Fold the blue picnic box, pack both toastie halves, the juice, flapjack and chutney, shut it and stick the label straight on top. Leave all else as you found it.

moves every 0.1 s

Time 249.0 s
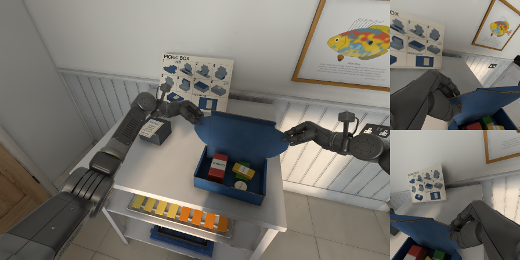C540 R581609372422558524529500596000t514537624i521550626m504550625r487550621l472549609e633573262 L508609396578557475471499404010t515467624i521440625m504445625r488441621l472443609e440597311 E506541

Lt500496500i500504500m500505500r500504500l500505500
Lt500496500i500504500m500504500r500504500
Lt500496500i500504500r500505500l500501500
Lt500496500i500504500m500501499r500505500
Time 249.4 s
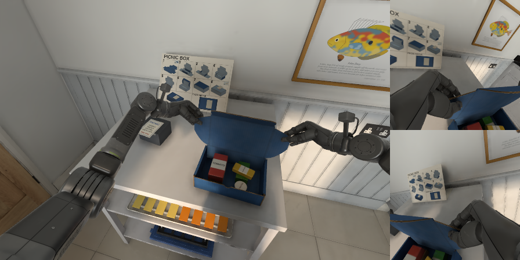C540 R581609372422558524529500596000t514537624i521550626m504550625r487550621l472549609e633573262 L507609396578557475471499404003t515464624i521444625m504448626r488446621l472447609e440597311 E506541

Lt500501500i500504500
Li500504500
Lt500493498i500501499m500503499r500504500l500503500
Lt501486496i500504498m500504499
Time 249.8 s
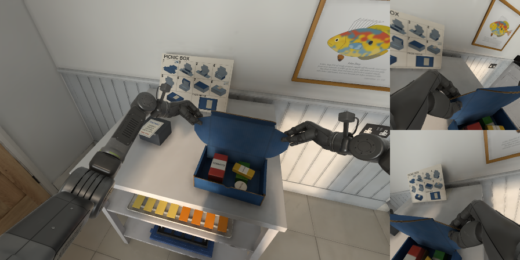C540 R581609372422558524529500596000t514537624i521550626m504550625r487550621l472549609e633573262 L507609396578557475471499404001t515464624i521448625m504448625r488449622l472448609e440597311 E506541

Lt502481494i500506497m501505498r500502499
Lm501506497r501504498
Li499507497l500501500
R498499498500503500500 L498498498500497500500
R497499496500508500500 L498498495500493500500
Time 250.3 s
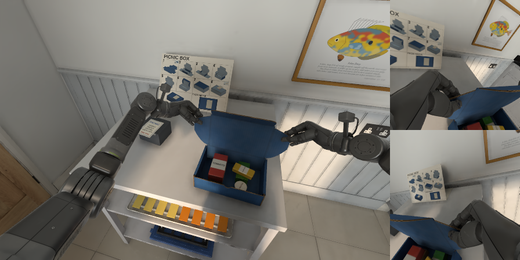C540 R581609372422558525530500595000t514537624i521550626m504550625r487550621l472549609e634573262 L507609396578557476471499404000t515462624i520448624m504449625r488450622l472451609e440598310 E506541

R496499493500511500500 L498498493500489500500
R494499491500512500500 L498498492500488499500
R493499492500513500500e501512490 L498498491500487499500
R493499493500514500500e497524491 L499498491500485499500
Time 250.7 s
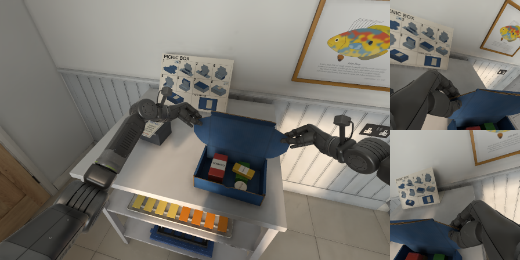C540 R580609370427558536545500589000t514538624i521550626m504550625r487550622l472549609e635571259 L507609394581557489487500401000t515462624i520448624m504449625r488449622l472451609e436605305 E506541

R493499493500517500500e495528492 L500498490500484500500
R492499492500519500500e494526495 L502498489500482500500
R490499492500520501500 L503499488500481500500i500506498
R488499492500521501500 L504498487500480499500
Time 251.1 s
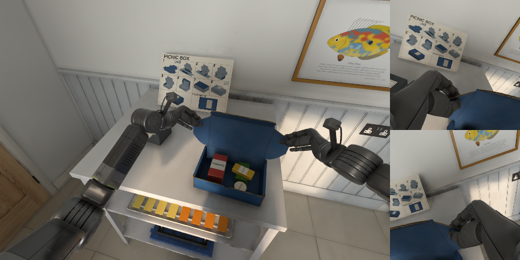C540 R579609368438558553565500576000t514538624i521550626m504551626r487551622l472549609e633581256 L507609391581558509511500401000t515461624i520448624m504449625r488449622l472451609e434612298 E506541

R487499493500521501500 L505498487499480499500e513517484
R487499494500521501500 L506499488499480499500e513513487
R486499494500521500500 L507499489500480499500e513509491
R484499495500521500500 L509499488500479499500e516508493
